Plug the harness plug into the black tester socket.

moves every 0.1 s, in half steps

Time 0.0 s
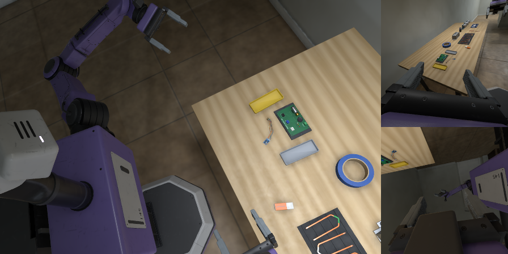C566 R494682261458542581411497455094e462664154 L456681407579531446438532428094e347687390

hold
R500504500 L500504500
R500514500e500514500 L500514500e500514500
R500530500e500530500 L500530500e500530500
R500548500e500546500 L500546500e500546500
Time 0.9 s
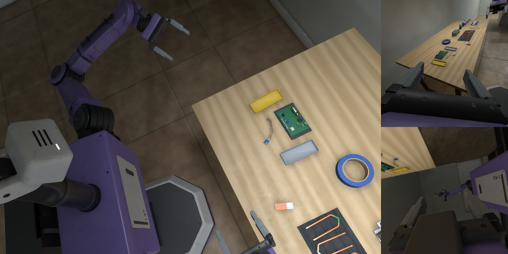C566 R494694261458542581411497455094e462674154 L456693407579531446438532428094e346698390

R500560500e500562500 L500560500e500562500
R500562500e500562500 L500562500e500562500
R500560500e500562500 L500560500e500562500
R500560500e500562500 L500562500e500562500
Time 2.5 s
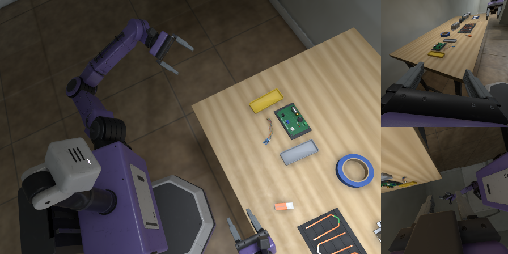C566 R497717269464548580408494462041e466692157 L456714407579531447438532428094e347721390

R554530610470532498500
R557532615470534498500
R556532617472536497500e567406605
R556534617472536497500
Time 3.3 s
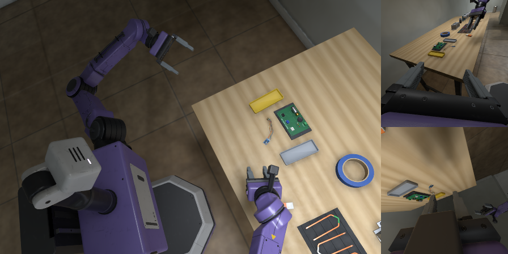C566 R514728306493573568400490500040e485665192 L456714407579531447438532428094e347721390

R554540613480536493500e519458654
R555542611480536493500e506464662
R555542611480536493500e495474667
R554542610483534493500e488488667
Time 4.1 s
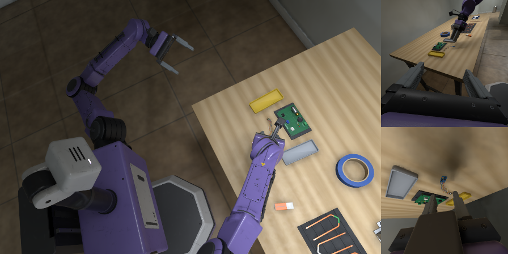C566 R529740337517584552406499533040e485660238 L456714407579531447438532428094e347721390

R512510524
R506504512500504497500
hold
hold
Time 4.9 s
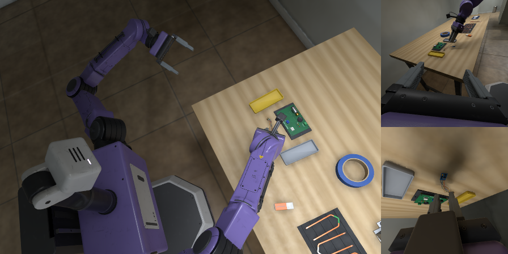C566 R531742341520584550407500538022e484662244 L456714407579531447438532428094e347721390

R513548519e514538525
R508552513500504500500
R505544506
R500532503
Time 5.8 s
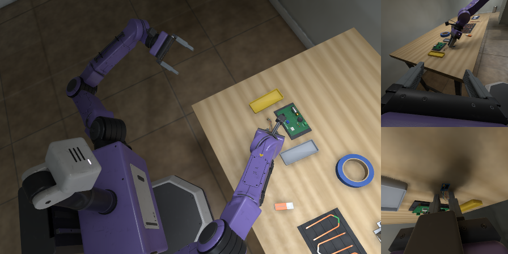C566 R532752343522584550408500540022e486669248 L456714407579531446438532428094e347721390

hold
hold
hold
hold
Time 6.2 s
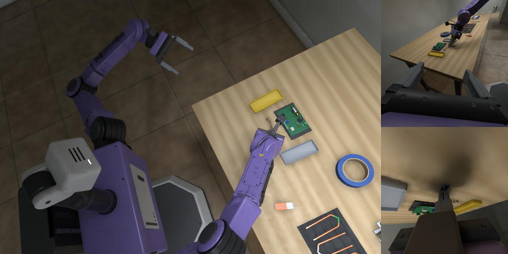C566 R532752343522584550408500540001e486669248 L456714407579531446438532428094e347721390

hold
R500490497 L507502483497500500460
R497474493 L515506466494500501460
R495448489 L522510449491500499470
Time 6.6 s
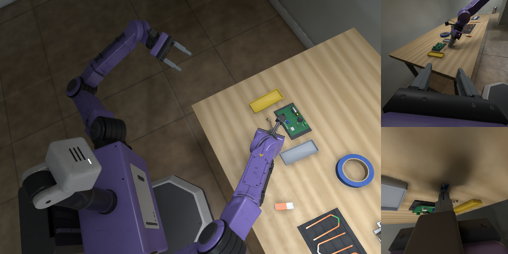C566 R532751343522584550408500540001e486668248 L457715405579530446438531428054e346721390

R493430485 L527510438490500500500
R491424486500488497500 L532512429488500499500
R489428487499476494500 L536514423487500501500
R491436489499462492500 L537516418486500499500
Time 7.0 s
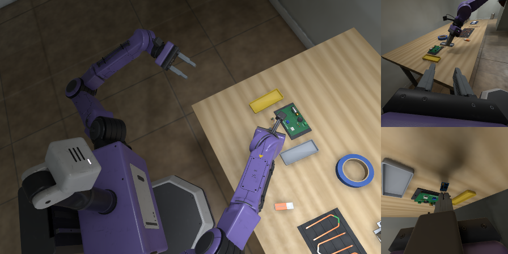C566 R531740341520584551406501535001e485663243 L462717394579527444438527426044e346722389

R491444489499456487500 L541514416486500499500
R491448489501452486500 L541514416486500499500e509504504
R490450490501452486500 L541514416487502501500e511504508
R490452490501452486500 L540514418488502499500
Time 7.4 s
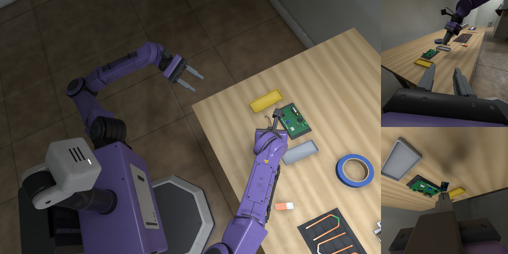C566 R529731339513582555401509511001e488663235 L469719381578522442438521424044e347722390

R490454490502452484500 L541514419488500499500
R488456489504452484500e512508467 L542514417488500499500
R489456487504452484500 L542514417487500501500
R489456487506452485500 L544514418487502501500
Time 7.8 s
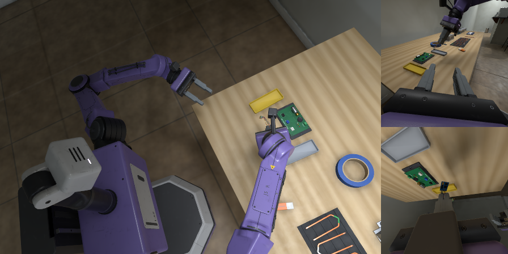C566 R527724337506581559403518485001e490664230 L476721368578518440438516423044e350721393

R488456489507452483500 L544514418487502501500
R488460489507452483500 L546514420490500500500
R488460489508454481500 L544514418490500500500
R488460489508454481500 L546512420490500500500
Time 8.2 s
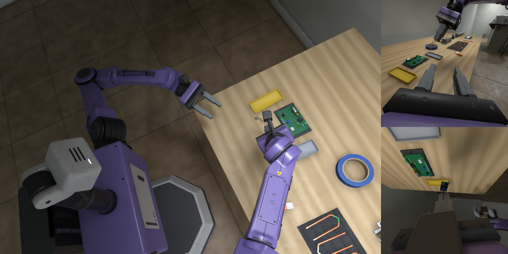C566 R525717335497578562412528461001e492667225 L484724355578514439437511423044e357717398

R488462489510456483500 L543512423488502499500
R490470490509464484500 L536510437
R493480493508474489500 L527510455494500501500
R495486494506480492500 L519506467496500499500
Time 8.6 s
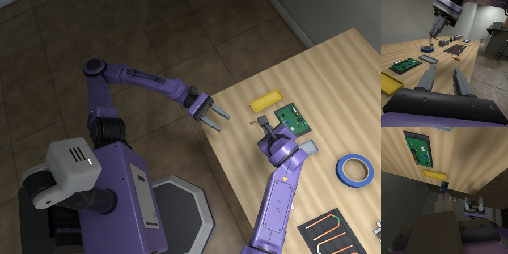C566 R524712334491575565425538445001e493669222 L490725344577511437436508423044e368712404

R495488496505484494500 L516504475
R496488495504486495500 L515502469496502499500
R498488496504486495500 L514504473e544446514
R496488495505484494500 L515506479497500500500e545428516
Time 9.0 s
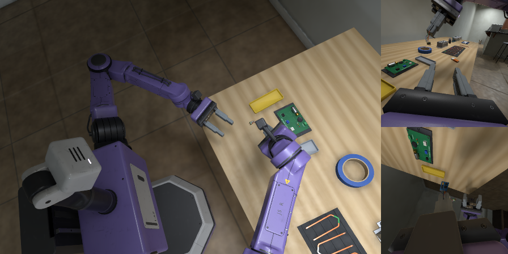C566 R523710333487574566432542440001e494670221 L492726339576509436436506424044e374708406

R494486495506484492500 L518508481497498500500e551426512
R494486495506482492500 L520508475
R494486495506482492500 L522506466494498501500
R495486494506482492500 L523504462
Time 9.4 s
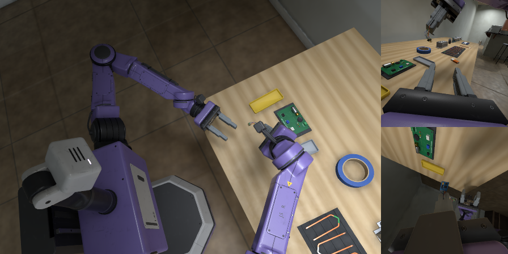C566 R522708332484573567440547435001e494671220 L495727336577508437436504423044e382698408

R493486493507480490500 L524506460494500501500
R493484493508478489500 L526506457494502501500
R491482491507480490500 L525506459494502501500
R493482493506484492500 L523506462496500499500
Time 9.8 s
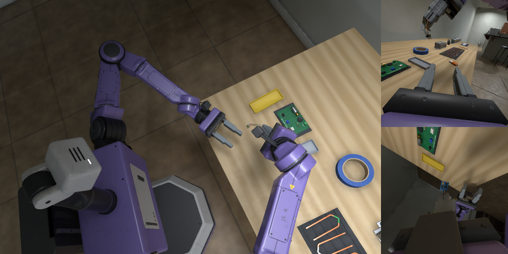C566 R521705331481571568450552431001e495672218 L500728329576507436436502424044e392696408

L518504468496500499500
R497492498 L515504476
L511502485
hold
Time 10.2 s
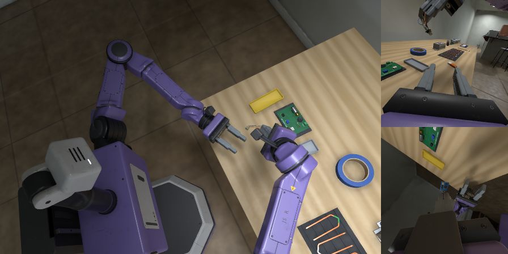C566 R521704330479570568454554430001e495672218 L502729325576506436435500424044e398696408

hold
hold
hold
hold
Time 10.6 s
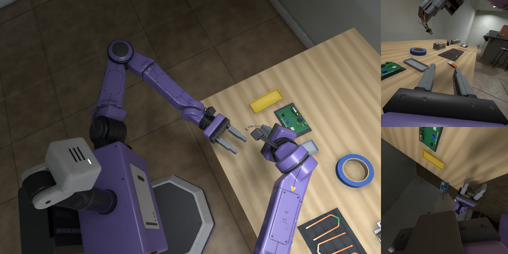C566 R521704330479570568454554430001e495672218 L503729324576506436436500424044e399696408

hold
hold
hold
R500500497506502492500e496494485
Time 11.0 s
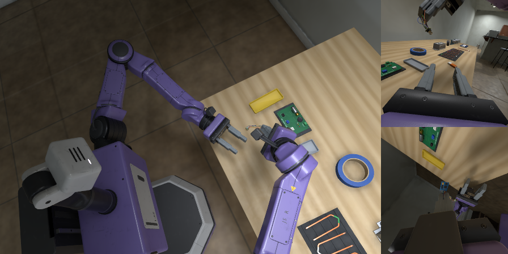C566 R521704330479570568454554430001e495672218 L503729324576506436436500424044e399696408

R502502494513504485500
R504502491520506475500
R505504489525508469500
R505504486529510464500
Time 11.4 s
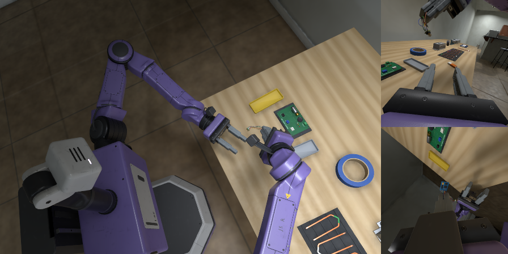C566 R521704329489565575458565437001e495672211 L503729324576506436435500424044e399696408

R505506486528510461500
R502506487528512458500
R499506487528512458500
R499506487526514457500e469462461
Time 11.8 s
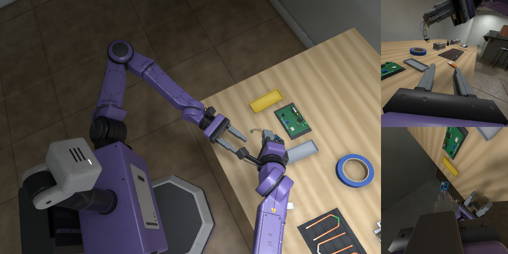C566 R522705327508553584471582451001e493672201 L503729324576506436435500424044e399696408

R495508489525514459500e453426486
R493508493521512464500e430382526
R490508493518508471500e405356567
R497504490514508478500e405372580
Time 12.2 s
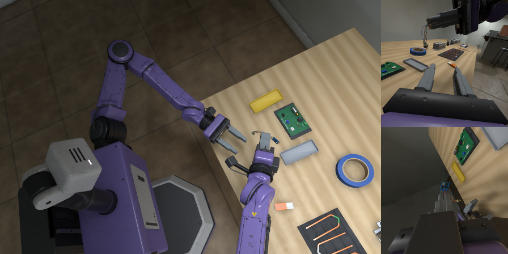C566 R521707326522539589486592463001e484657202 L503729324576506436435500424044e399696408

R504500488508508481500e423406573
Re452448546
R506500495502504494500
R504500498
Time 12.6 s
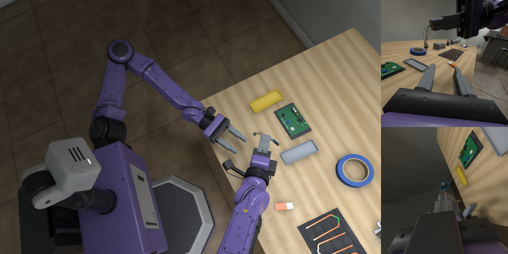C566 R522707325528533590493594468001e473645211 L503729324576506436435500424044e399696408

hold
hold
hold
hold
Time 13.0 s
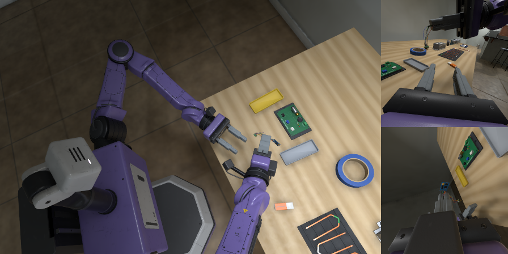C566 R522707325529533590493594468001e473645212 L503729324576506436435500424044e399696408

hold
hold
hold
L500488510499504504494
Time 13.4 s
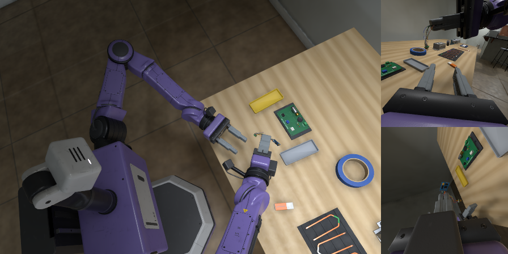C566 R522707325529533590493594468001e473645212 L503729324576506436435500424044e399696408

L503478520500506507500
L508464533499512514500e485446494
L515456541499516519500e500408483
L526450543501520526500
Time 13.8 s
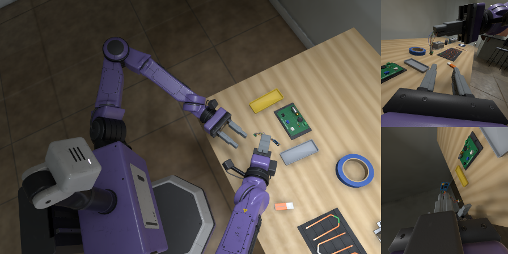C566 R522707325529533590493594468001e473645212 L504724328572509432432496427038e397689407

L534450539503522530500
L542456528504522532500
L545464513504522535500
L544476497503516527500
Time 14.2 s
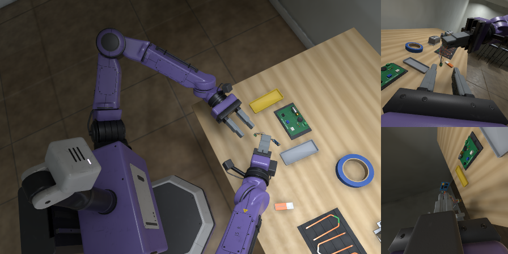C566 R522707325529533590493594468001e473645212 L509717334561521424425485436038e404668398

L538486485502510518500
L527494480
L517496483500502503500
hold
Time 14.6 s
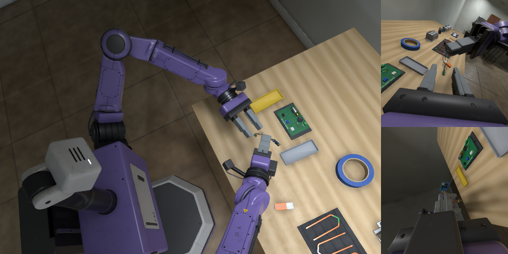C566 R522707325529533590493594468001e473645212 L515715331555526421423479439038e412663393

hold
L501500498
hold
hold
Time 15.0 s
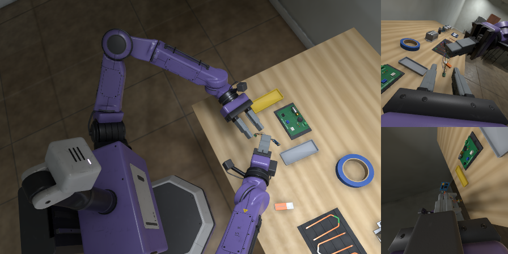C566 R522707325529533590493594468001e473645212 L515715331555526421423479439038e412663393

L502502497503498502484
L505502494506496505500
L506502492508496506500
L504502491508496506500
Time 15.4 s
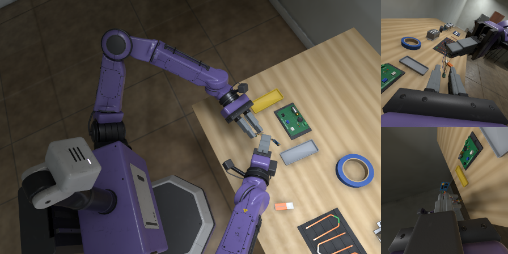C566 R522707325529533590493594468001e473645212 L516715330556530423425479438022e413661391

L505502494505496506500
hold
L501500498
L500500500500500500491
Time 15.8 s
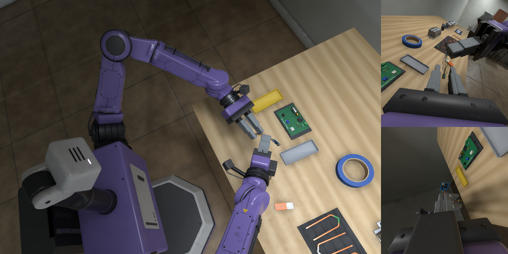C566 R522707325529533590493594468001e473645212 L516716329556532424426479436022e413659390

hold
hold
hold
L500500500500500500495
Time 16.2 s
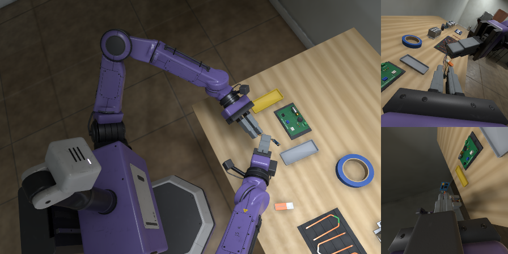C566 R522707325529533590493594468001e473645212 L516716329556532424426479436008e413659390

hold
L500500500500500500497
hold
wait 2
R500500500500500500529
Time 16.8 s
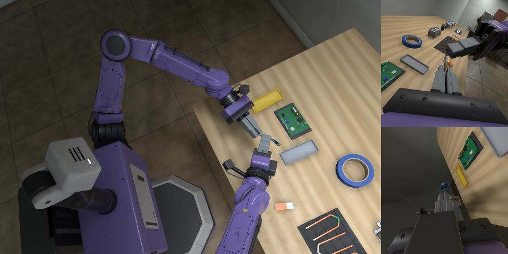C566 R522707325529533590493594468001e473645212 L516716329556532424426479436007e413659390

hold
hold
hold
R494498491
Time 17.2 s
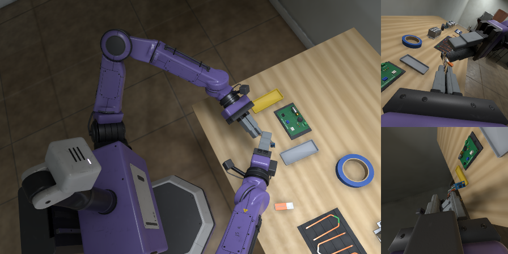C566 R522707325529533590493594468030e473645212 L516716329556532424426479436007e413659390

R486494478
R476496461498500496500
R471502447494500488500
R477522454485500479500 L505498504
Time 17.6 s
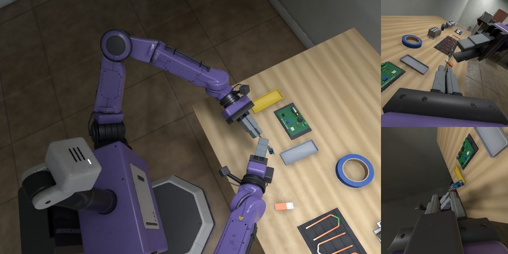C566 R518707319530534589496594466030e470643208 L516716329556532424426479436007e413659390

R494548474477500471500 L513500512503502500500
R507556493477502471500e470478572 L517502517
R510542503e493494547 L514504515
R508522503493502490494e510508507
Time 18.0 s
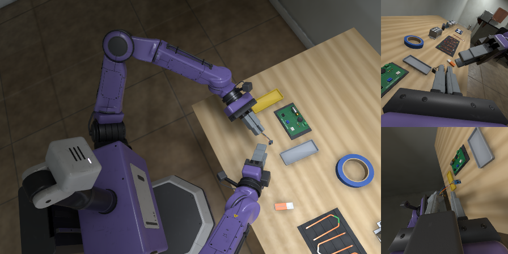C566 R519714317535538585509590456030e464639216 L519716332556533424425479437007e415659389

R510524510493500493500e517510517 L513502512501502498500
R523544526488500486500e518510564 L530504527504504498500
R538568547482500480500e516516608 L551510549505508496500
R547582561479500478500 L566516565508510496500
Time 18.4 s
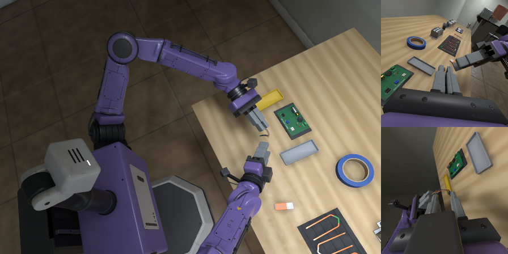C566 R523721321538541583515586451029e467641223 L523717336554534423423482438007e418660388

R551582566479500478500 L573524570508512496500
R552578567479500478500 L574526568509514494500
R554572569479498478500 L572534564510516493500
R555570574479498478500e511562611 L569544565513518492500
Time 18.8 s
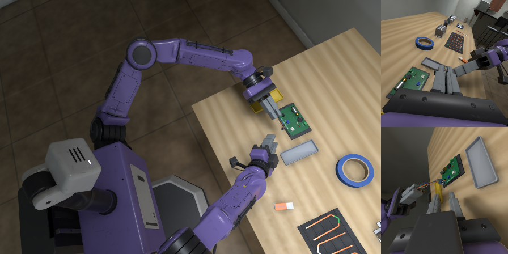C566 R531734332543545578526577441024e469647244 L535721347548536420418487444007e430667386

R552560572481498482500e519562583 L564558561514520491500
R546550563486500485500e523560561 L556570555517524487500
R536534549e522550541 L542574540515524489500
R529524535e517540527 L529572528513522489500
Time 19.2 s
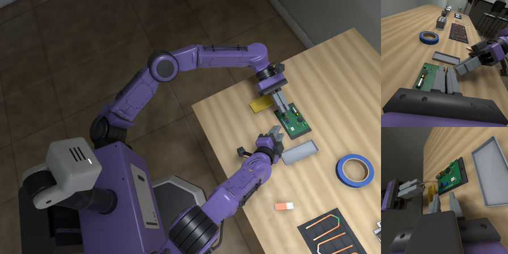C566 R538742343546547575532570436024e472657255 L544732356540541418411496455007e443682382

R520512524e513526517 L515562516509514491500
R511506513e507514507 L509550509505508496500
Re503506502 L505538504
L503526502
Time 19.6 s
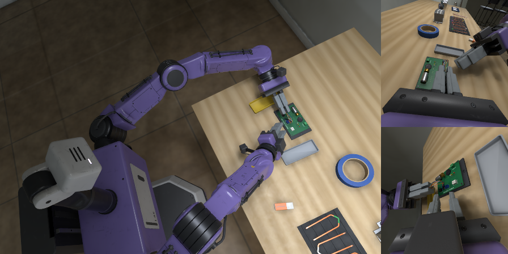C566 R540743345547547575532570436024e473660257 L545740358536542417408499460007e449692379

L500518500
hold
hold
hold
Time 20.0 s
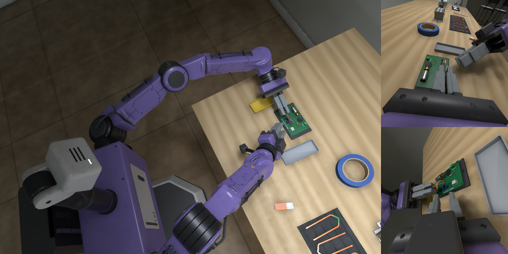C566 R540743345547547575532570436024e474660257 L545742358536543417408499460007e449694379

hold
hold
hold
R500500500
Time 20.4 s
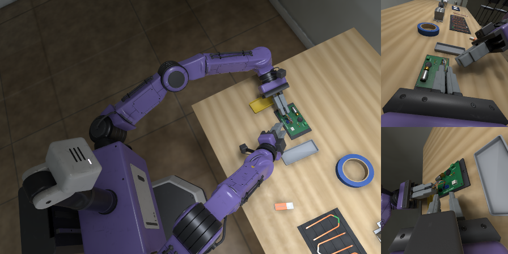C566 R540743345547547575532570436024e473660257 L545742358536543417409499460007e449693379

L500500500
L502502501
L502504501
L500506500
L500508500
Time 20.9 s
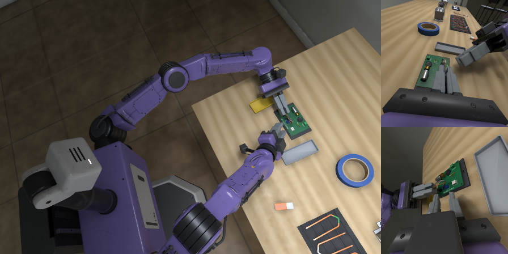C566 R540743345547547575532570436024e474660257 L545743358536543417408499460007e449694379

L500508500500502500500
L500508500500504500500
L500508500498508499500
hold
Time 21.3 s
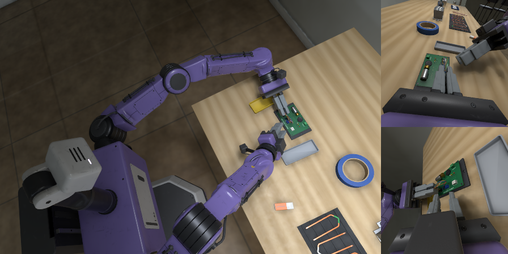C566 R540743345547547575532570436024e474660257 L545744358535542416408500461007e450696378

L500506500500500500500
L501506498500492500500
L501506498502484501500
L501506498
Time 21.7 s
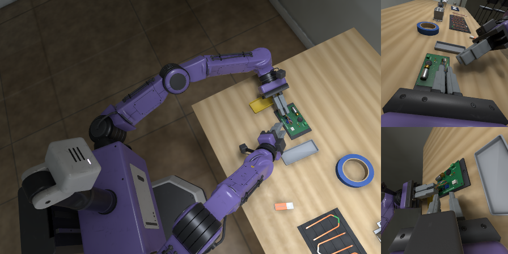C566 R540743345547547575532570436024e474660257 L545744358537542417409500459007e449695379

L501506498502496501500
L498508499500506500500
hold
hold
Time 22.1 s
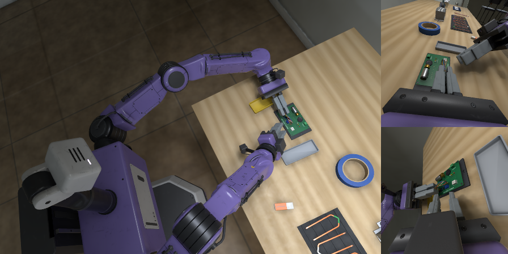C566 R540743345547547575532570436024e474660257 L545744358537542417409500459007e449695379

hold
L501506498
hold
hold
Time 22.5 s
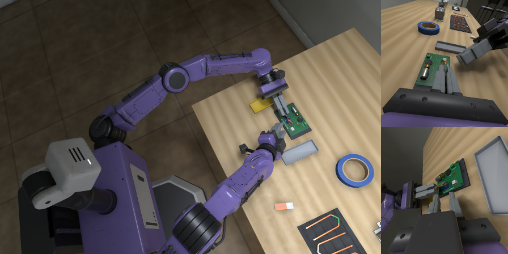C566 R540743345547547575532570436024e474660257 L545744358537542417409500459007e449696379

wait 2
L501508498502500501500
L501510498
L501512498
L501514498
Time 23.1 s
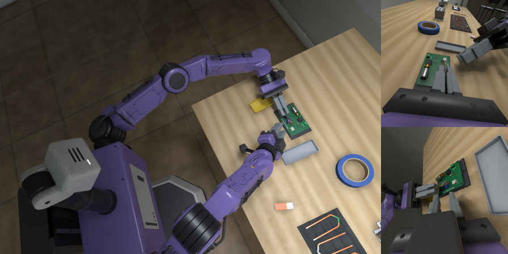C566 R540743345547547575532570436024e474660257 L545744358537542417409500459007e449696379

hold
hold
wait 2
L500514497502502501500
L500518497503504502500
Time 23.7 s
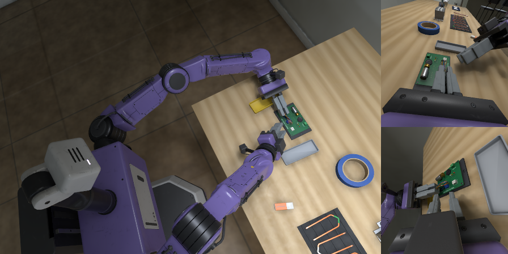C566 R540743345547547575532570436024e474660257 L545745358537542417409500460007e449696378

L501520496509502504500
L501522496516500509500
L502522497509498511500
L501520498499498512500
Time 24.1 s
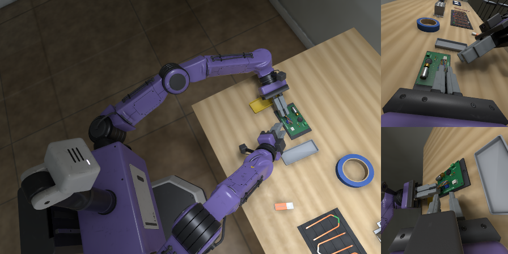C566 R540743345547547575532570436024e474660257 L545746358536546419408500460007e450695377

L500514500486498505500
L499514502481500499500
L499514502483500493500
L498514499489500487500
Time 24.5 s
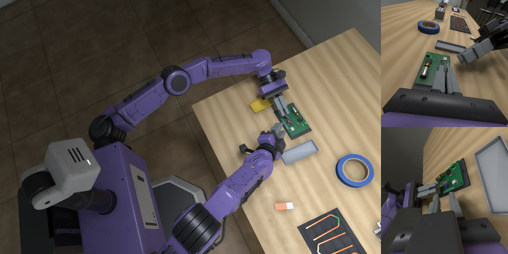C566 R540743345547547575532570436024e474660257 L545745358536539415409497459007e450699378

L498514499499500487500
L500514497509500491500
L500516497518502498500
L500516497523500506500
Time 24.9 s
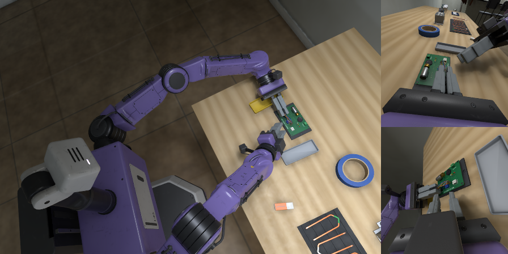C566 R540743345547547575532570436024e474660257 L545745358539537416409503459007e449697380

L500516497513500509500
L501516498502500511500
L500514500
hold
